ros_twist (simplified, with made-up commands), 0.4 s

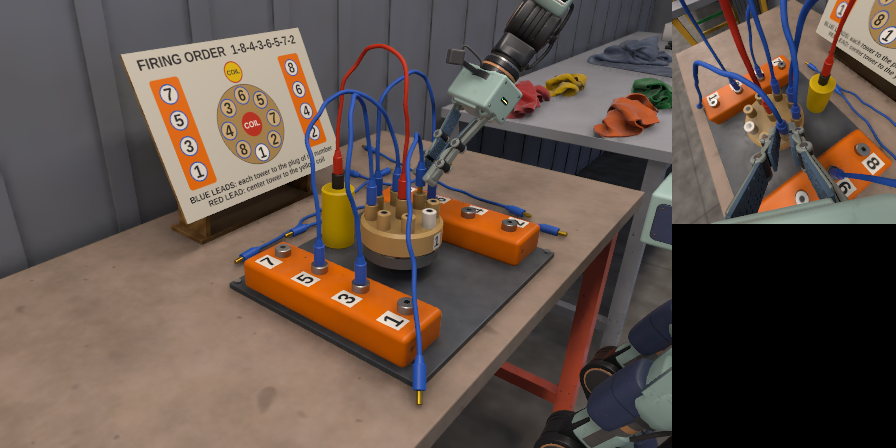R 418 238 971, 27 56 -78, 93 -37 6, 16. Base. Camera -32 1007 1311, 58 -68 -45, -76 -65 0

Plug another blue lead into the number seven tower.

twist: {linear: {x: 0.000, y: 0.001, z: -0.005}, angular: {x: 0.00, y: 0.01, z: 0.00}}
gripper: {position: 0.000}
cmd_vel: {linear: {x: 0.000, y: 0.000}, angular: {z: 0.000}}
